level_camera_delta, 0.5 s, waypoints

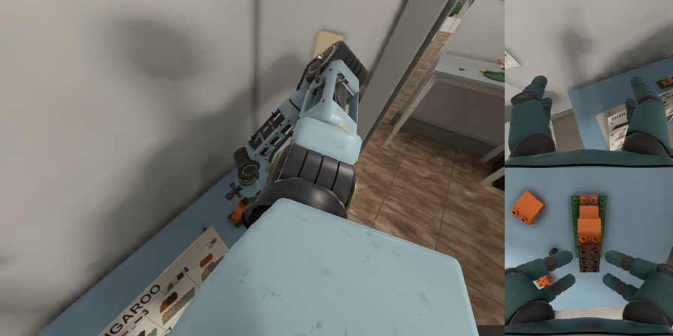R -17 630 373, 0 100 2, -71 -1 71, 37, tips 19 -27 111, 19 27 111, -19 27 111, -19 -27 111. L -435 275 -149, -38 58 72, 88 -1 47, 112, tips 19 66 131, 19 -66 131, -19 -66 131, -19 66 131. Base. Head -67 50. Camera 713, 0 76 64, 100 0 0

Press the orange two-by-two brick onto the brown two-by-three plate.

R554488492489446506501t500499500i500501500m500500500r500500500 L500500500 B500500500 E501500
